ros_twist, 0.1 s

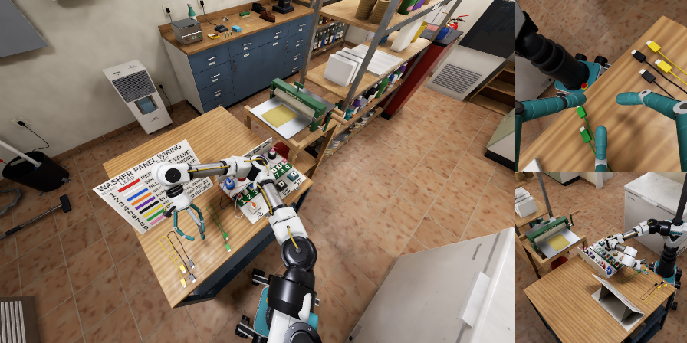R 471 -181 143, -47 42 -78, 81 -15 -57, 44, tips 0 -28 199, 24 14 199, -25 14 199. Base. Head -71 56. Camera 182 -77 901, 18 -53 -83, -95 -32 0

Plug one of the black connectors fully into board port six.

twist: {linear: {x: 0.053, y: 0.153, z: -0.134}, angular: {x: -0.30, y: 0.40, z: -0.19}}
gripper: {position: 0.043}
thumb: {thumb_x: 0.000, thumb_y: 0.000, thumb_z: 0.000}
index: {index_x: 0.000, index_y: 0.000, index_z: 0.000}
middle: {middle_x: 0.000, middle_y: 0.000, middle_z: 0.000}
cmd_vel: {linear: {x: 0.000, y: 0.000}, angular: {z: 0.00}}
head: {pan: 0.00, tilt: 0.00}
